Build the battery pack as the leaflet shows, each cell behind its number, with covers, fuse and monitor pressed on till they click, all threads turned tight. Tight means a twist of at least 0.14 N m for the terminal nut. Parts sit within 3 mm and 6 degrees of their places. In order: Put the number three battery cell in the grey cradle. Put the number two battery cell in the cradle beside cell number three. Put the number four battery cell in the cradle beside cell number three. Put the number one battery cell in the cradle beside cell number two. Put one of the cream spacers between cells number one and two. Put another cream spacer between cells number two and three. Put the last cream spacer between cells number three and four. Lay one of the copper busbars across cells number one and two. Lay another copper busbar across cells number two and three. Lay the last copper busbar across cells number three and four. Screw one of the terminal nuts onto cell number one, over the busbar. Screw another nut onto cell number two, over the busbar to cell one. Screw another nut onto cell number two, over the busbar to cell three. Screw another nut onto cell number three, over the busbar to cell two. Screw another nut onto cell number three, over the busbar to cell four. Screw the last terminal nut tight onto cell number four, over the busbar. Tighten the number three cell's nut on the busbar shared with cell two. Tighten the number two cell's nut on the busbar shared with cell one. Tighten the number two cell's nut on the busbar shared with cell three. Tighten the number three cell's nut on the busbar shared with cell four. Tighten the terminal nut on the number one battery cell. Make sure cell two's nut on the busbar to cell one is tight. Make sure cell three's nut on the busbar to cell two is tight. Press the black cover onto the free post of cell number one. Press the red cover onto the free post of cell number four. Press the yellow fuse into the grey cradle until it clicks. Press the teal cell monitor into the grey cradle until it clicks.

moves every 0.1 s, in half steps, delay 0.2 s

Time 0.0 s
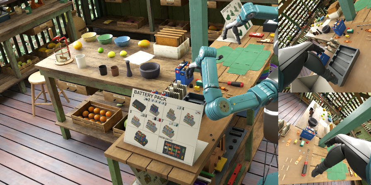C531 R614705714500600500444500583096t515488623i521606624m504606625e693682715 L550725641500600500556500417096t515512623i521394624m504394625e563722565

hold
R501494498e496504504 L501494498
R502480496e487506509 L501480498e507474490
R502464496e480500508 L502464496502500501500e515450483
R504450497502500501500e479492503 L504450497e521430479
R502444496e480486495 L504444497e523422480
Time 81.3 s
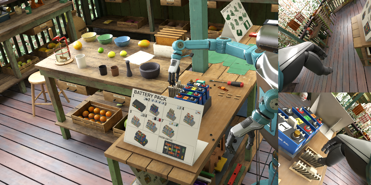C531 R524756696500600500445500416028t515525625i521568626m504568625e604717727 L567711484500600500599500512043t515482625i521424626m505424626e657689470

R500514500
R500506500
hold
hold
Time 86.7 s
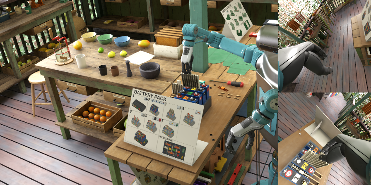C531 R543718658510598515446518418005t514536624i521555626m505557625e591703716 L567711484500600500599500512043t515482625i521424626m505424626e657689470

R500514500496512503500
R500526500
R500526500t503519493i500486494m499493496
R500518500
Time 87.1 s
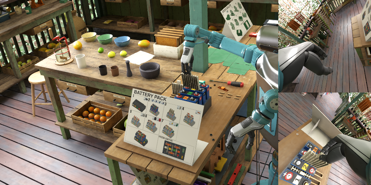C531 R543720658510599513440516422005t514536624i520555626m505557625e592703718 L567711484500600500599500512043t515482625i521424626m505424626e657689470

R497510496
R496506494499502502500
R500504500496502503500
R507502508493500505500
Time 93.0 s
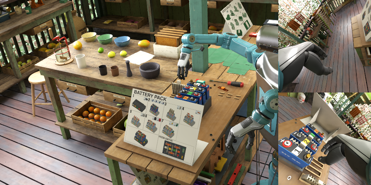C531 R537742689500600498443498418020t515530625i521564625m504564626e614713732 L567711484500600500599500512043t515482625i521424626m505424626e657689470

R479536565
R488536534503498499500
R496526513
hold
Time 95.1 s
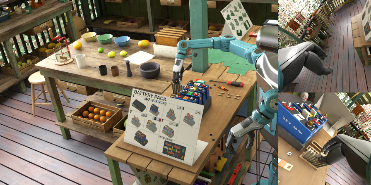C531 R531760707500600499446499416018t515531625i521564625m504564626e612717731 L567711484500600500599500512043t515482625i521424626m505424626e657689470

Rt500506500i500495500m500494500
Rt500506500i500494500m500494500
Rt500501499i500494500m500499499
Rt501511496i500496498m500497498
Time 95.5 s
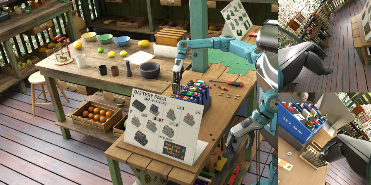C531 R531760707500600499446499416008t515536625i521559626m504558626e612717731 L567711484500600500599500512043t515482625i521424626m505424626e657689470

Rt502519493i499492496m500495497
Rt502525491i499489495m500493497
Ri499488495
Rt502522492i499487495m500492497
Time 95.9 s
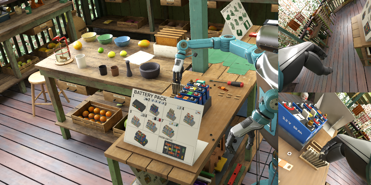C531 R531760707500600499446499416005t515538625i521558625m504558626e612717731 L567711484500600500599500512043t515482625i521424626m505424626e657689470

hold
Rm501492496
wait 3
Rt502520492i500488495
Rt501510497i500494498m500496499
Rt500499500i499500500m500501500
Ri499501500
Rt500499500i500502500m500502500
Rt500499500i500502500m500502500
Rt500497500i500503500m500503500
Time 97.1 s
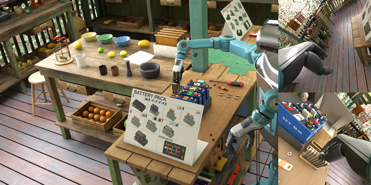C531 R531760707500600499446499416008t515536625i520560626m505560626e612717731 L567711484500600500599500512043t515482625i521424626m505424626e657689470

Rt500490499i500508499m500508499
Rt500489499i500509499m500508499
Rt500492499i501505500m500505500
hold
Rt500499500
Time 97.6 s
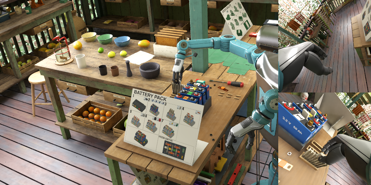C531 R531760707500600499446499416023t515529625i520567625m504567625e612717731 L567711484500600500599500512043t515482625i521424626m505424626e657689470

hold
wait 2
R500492500
R500480500
R500470500
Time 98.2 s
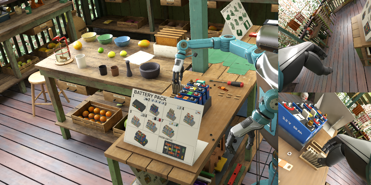C531 R531760707500600499446499416029t515525624i521568625m504569626e612717731 L567711484500600500599500512043t515482625i521424626m505424626e657689470

R500466500
R500466500
R500468500
R500478500
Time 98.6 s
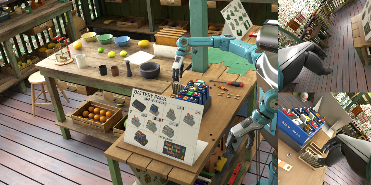C531 R531754707499600499446499416029t515525624i521568625m504569626e612716731 L567711484500600500599500512043t515482625i521424626m505424626e657689470

hold
R500498500
hold
R500500500
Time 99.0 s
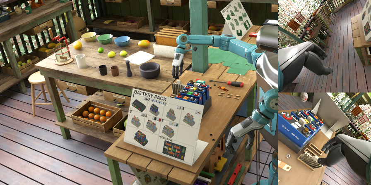C531 R531750707500600499446499416029t515525624i521568625m504569626e611715731 L567711484500600500599500512043t515482625i521424626m505424626e657689470

R500504500
R500516500502502501500
R499528502
R501534503501502498500
R502534501
R500532500
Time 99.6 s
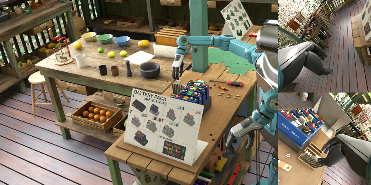C531 R531753707499600500445500416029t515525624i521568625m504569626e612716731 L567711484500600500599500512043t515482625i521424626m505424626e657689470

R500528500
R500516500
hold
R500500500
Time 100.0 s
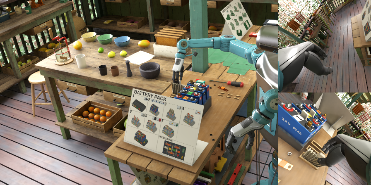C531 R531760707500600500445500417029t515525624i521568625m504569626e612717731 L567711484500600500599500512043t515482625i521424626m505424626e657689470

hold
Rt500501500i500499500m500499500
Rt500505500i500495500m500494500
hold
Rt500505500i500495500m500494500
Rt500504500i500495500m500494500
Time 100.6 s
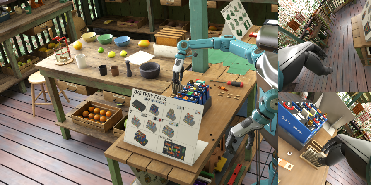C531 R531760707500600500445500417023t515528624i521566625m504565626e612717731 L567711484500600500599500512043t515482625i521424626m505424626e657689470

Rt500504500i500495500m500494500
Rt500504500i500494500m500494500
Rt500504500i500494500m500494499
Rt500505500i500494500m500496499
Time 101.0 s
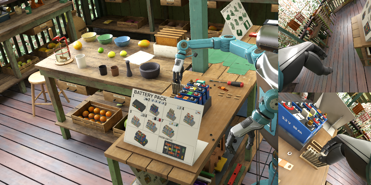C531 R531760707500600500445500417011t515533624i521560626m504558626e612717731 L567711484500600500599500512043t515482625i521424626m505424626e657689470

Rt500499500i500494500m500499499
Rt500506498i499497498m500497498
Rt501514495i499493496m500495497
Rt502522492i499490494m500494497
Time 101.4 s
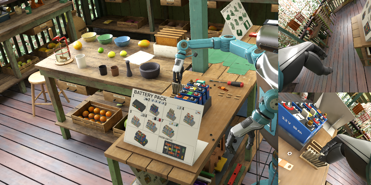C531 R531760707500600500445500417008t515532625i522554627m504555626e612717731 L567711484500600500599500512043t515482625i521424626m505424626e657689470

Rt502521492i499488495m500493497
hold
hold
hold
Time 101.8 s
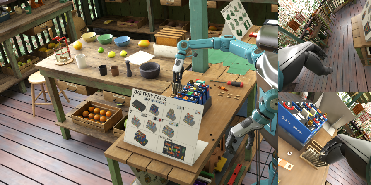C531 R531760707500600500445500417005t515535624i521555625m504555625e612717731 L567711484500600500599500512043t515482625i521424626m505424626e657689470

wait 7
R500482500
R500462500
R497446496
R492438489e483482494
R478426471503500499500
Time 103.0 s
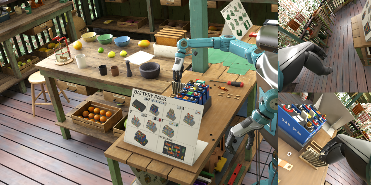C531 R531757707500600500445500417005t515535624i521555625m504555625e612716731 L567711484500600500599500512043t515482625i521424626m505424626e657689470

R465420454504500497500
R454420439504500497500
R451424431506500496500
R454426426506500496500
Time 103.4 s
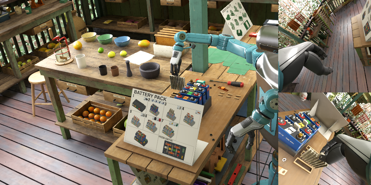C531 R527742702501600501445501417005t515535624i521555625m504555625e605713728 L567711484500600500599500512043t515482625i521424626m505424626e657689470

R461428421506500496500
R471432414506500496500
R483436409506500496500
R501442404508500497500e469458455
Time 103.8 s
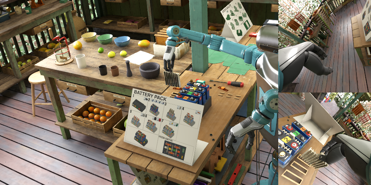C531 R518727687504600505445506417005t515535624i521555625m504555625e590707717 L567711484500600500599500512043t515482625i521424626m505424626e657689470

R521452403509500495500
R543466405507500495500
R559482409507500495500
R570498418506500496500
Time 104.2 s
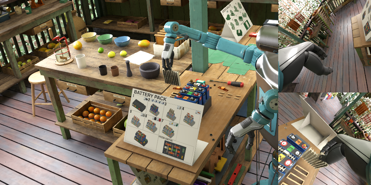C531 R518715668506599511445513417005t515536624i521555625m504555625e583699707 L567711484500600500599500512043t515482625i521424626m505424626e657689470

R571512428504500496500
R554528451
R530536470501500498500
R512526488
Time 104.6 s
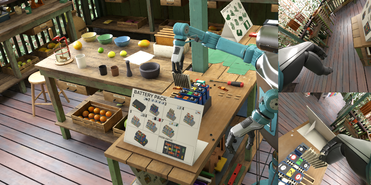C531 R531714650509598516445518418005t515536624i521555625m504555625e582698706 L567711484500600500599500512043t515482625i521424626m505424626e657689470

R504510497
hold
hold
R500514500497496501500
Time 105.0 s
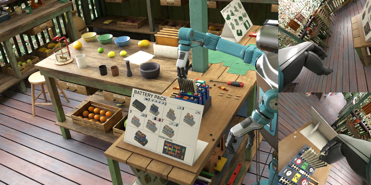C531 R536719647510598516445519418005t515536624i521555625m504555625e583700707 L567711484500600500599500512043t515482625i521424626m505424626e657689470

R502528501496494503500
R502528501498496504500t501519493i499487494
R500518500e505502507
R497510496
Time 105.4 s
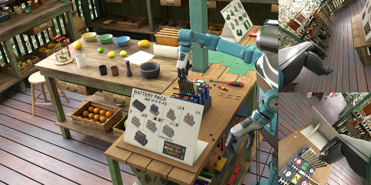C531 R536722647509598515447517417005t515536624i521555625m504555625e583702708 L567711484500600500599500512043t515482625i521424626m505424626e657690470

R496504496
R500504500495500502500
R505504507491500505500
R509502513490500506500
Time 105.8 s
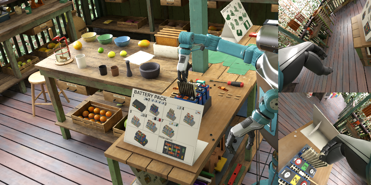C531 R535724646508599515447517417005t515535624i520555625m504555625e584703709 L567711484500600500599500512043t515482625i521424626m505424626e657689470

R509502513489500508500
R512508517487500509500
R513512520484500510500
R511512519487500509500
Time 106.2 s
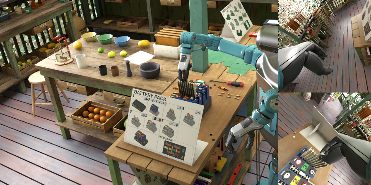C531 R536725648503600509447509416005t514535624i520555625m504555625e588705714 L567711484500600500599500512043t515482625i521424626m505424626e657689470

R508512511491500505500
R503508504
R502504501
hold
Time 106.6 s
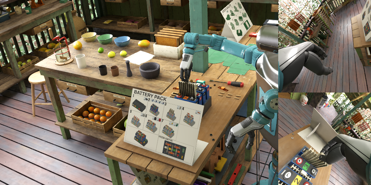C531 R538727651497600499447498415005t514535624i520555625m504555625e595709721 L567711484500600500599500512043t515482625i521424626m505424626e657689470

R500500500
hold
hold
R494524504495500493500
R487546509491500487500
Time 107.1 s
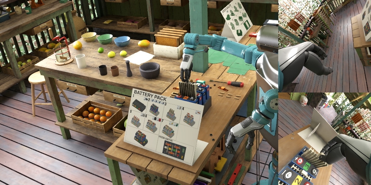C531 R539728651498600499447498415005t514535624i520555625m504555625e595709721 L567711484500600500599500512043t515482625i521424626m505424626e657689470

R483560512488500483500
R486558511488502483500
R493550505
R496538503497500496500
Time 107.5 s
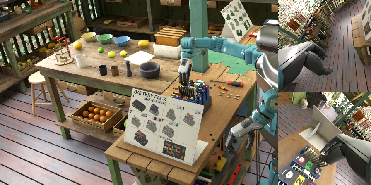C531 R537736652505600494447498415005t514535624i520555625m504555625e595713721 L567711484500600500599500512043t515482625i521424626m505424626e657689470

R495522502
R490510506
R488504507
R490502506502500501500
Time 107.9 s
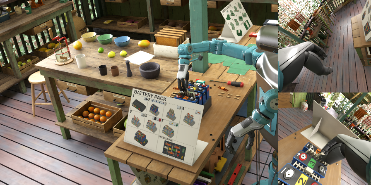C531 R535744653510599490446497416005t514535624i520555625m504555625e596716721 L567711484500600500599500512043t515482625i521424626m505424626e657689470

R504506497505500507500
R516510490509500513500
R521516488510500516500
R520520487509500513500
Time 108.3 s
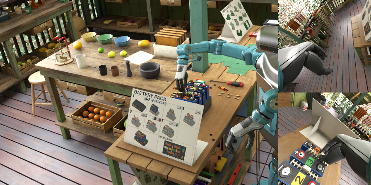C531 R534745654509599492446498416005t514535624i520555625m504555625e595716721 L567711484500600500599500512043t515482625i521424626m505424626e657689470

R516522490506500510500
R513520491504500506500
R509512495503500504500
R504504497
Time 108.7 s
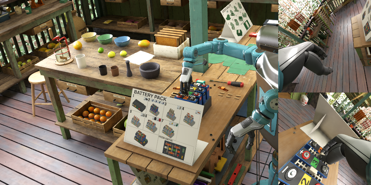C531 R538749652499600498446498416005t514535624i520555625m504555625e598717723 L567711484500600500599500512043t515482625i521424626m505424626e657689470

R500502500
hold
hold
Rt500509497i500493498m500496499
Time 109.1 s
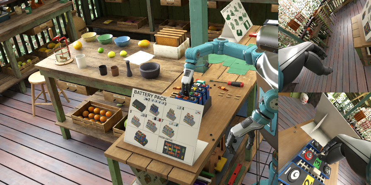C531 R539750651497600499446498416005t514535624i520555625m504555625e599717724 L567711484500600500599500512043t515482625i521424626m505424626e657689470

Rt500499500i500499500m500499500
Ri500501500m500501500
Rt500499500i500502500m500502500
Rt500499500i500502500m500503500
Rt500498500i500503500m500503500
Rt501495500i500506500m500507500
Rt501496500i500506500
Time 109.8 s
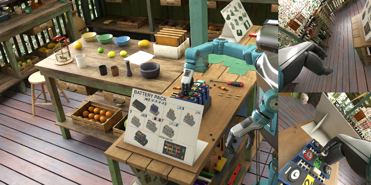C531 R539751651498600499446498416010t514533624i520558625m504558626e599717724 L567711484500600500599500512043t515482625i521424626m505424626e657689470

Rt501498500i501504500
hold
hold
Ri500501500
R500488500e498490499
